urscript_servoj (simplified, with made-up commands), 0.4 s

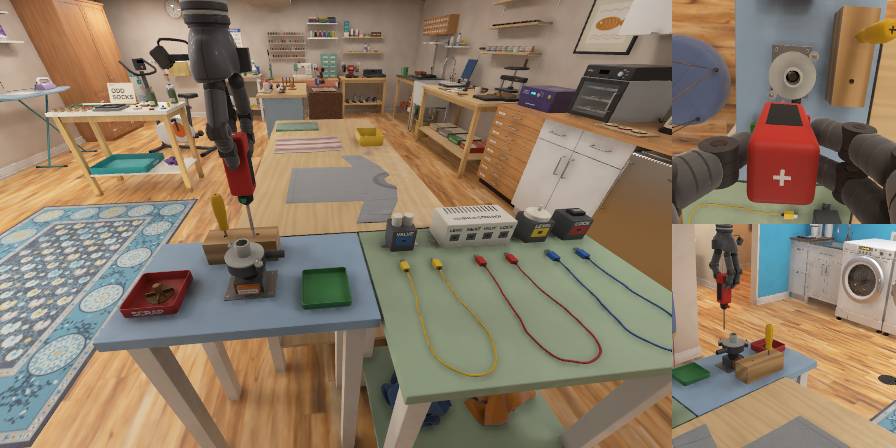R joints 159 0 -129 100 -37 62 -166, 615 149 347, 0 0 -100, 100 4 0, 35, tips 0 -30 176, 15 27 178, -15 27 178. Torso joints 526. Base. Camera 143 -6 501, 83 -4 -56, -5 -100 0
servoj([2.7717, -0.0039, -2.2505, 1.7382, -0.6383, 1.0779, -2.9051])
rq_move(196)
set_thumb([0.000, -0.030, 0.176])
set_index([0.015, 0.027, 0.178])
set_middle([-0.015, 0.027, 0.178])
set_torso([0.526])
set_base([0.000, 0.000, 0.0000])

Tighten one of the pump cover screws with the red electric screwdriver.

servoj([2.7597, 0.0249, -2.2194, 1.8155, -0.6303, 1.0253, -2.8656])
rq_move(221)
set_thumb([0.000, 0.002, 0.162])
set_index([0.015, 0.002, 0.168])
set_middle([-0.015, 0.001, 0.168])
set_base([0.000, 0.000, -0.0002])
